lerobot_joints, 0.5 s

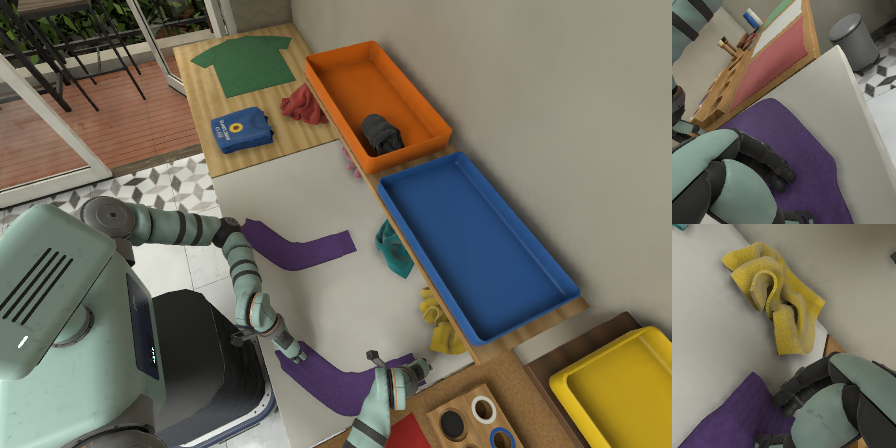R joints 52 54 -42 88 59 -71 65, 626 -284 794, 2 0 -100, 100 -4 2, 27, tips 13 19 105, 18 59 105, 3 59 105. L joints 52 15 -62 113 54 -91 56, 354 -115 794, 1 -3 -100, -50 87 -3, 28, tips 13 -19 105, 18 -59 105, 4 -60 105. Torso joints 194. Base. Camera 403 -276 1696, 21 46 -86, 91 -40 1
{"right_j1.pos": 51.7, "right_j2.pos": 53.8, "right_j3.pos": -42.4, "right_j4.pos": 87.5, "right_j5.pos": 59.0, "right_j6.pos": -71.0, "right_j7.pos": 64.9, "right_grip.pos": 33, "right_thumb_x.pos": 12.7, "right_thumb_y.pos": 19.3, "right_thumb_z.pos": 104.6, "right_index_x.pos": 17.5, "right_index_y.pos": 58.7, "right_index_z.pos": 105.3, "right_middle_x.pos": 3.4, "right_middle_y.pos": 58.7, "right_middle_z.pos": 105.2, "left_j1.pos": 52.4, "left_j2.pos": 15.4, "left_j3.pos": -61.8, "left_j4.pos": 113.1, "left_j5.pos": 54.4, "left_j6.pos": -90.6, "left_j7.pos": 55.9, "left_grip.pos": 34, "left_thumb_x.pos": 12.7, "left_thumb_y.pos": -19.5, "left_thumb_z.pos": 104.6, "left_index_x.pos": 17.8, "left_index_y.pos": -59.4, "left_index_z.pos": 105.5, "left_middle_x.pos": 3.9, "left_middle_y.pos": -59.7, "left_middle_z.pos": 105.2, "t1.pos": 193.8, "forward.pos": 0.0, "left.pos": 0.0, "turn_left.pos": 0.0}

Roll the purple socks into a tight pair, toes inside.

{"right_j1.pos": 51.3, "right_j2.pos": 53.8, "right_j3.pos": -42.4, "right_j4.pos": 87.9, "right_j5.pos": 58.6, "right_j6.pos": -70.8, "right_j7.pos": 65.2, "right_grip.pos": 6, "right_thumb_x.pos": 14.2, "right_thumb_y.pos": 36.7, "right_thumb_z.pos": 99.9, "right_index_x.pos": 17.5, "right_index_y.pos": 48.1, "right_index_z.pos": 102.7, "right_middle_x.pos": 3.4, "right_middle_y.pos": 53.0, "right_middle_z.pos": 103.6, "left_j1.pos": 52.4, "left_j2.pos": 15.2, "left_j3.pos": -61.9, "left_j4.pos": 112.5, "left_j5.pos": 54.3, "left_j6.pos": -90.1, "left_j7.pos": 55.6, "left_grip.pos": 6, "left_thumb_x.pos": 14.2, "left_thumb_y.pos": -37.1, "left_thumb_z.pos": 100.0, "left_index_x.pos": 17.2, "left_index_y.pos": -47.4, "left_index_z.pos": 102.4, "left_middle_x.pos": 3.9, "left_middle_y.pos": -53.9, "left_middle_z.pos": 103.7, "t1.pos": 193.4, "forward.pos": 0.1, "left.pos": 0.0, "turn_left.pos": 0.0}
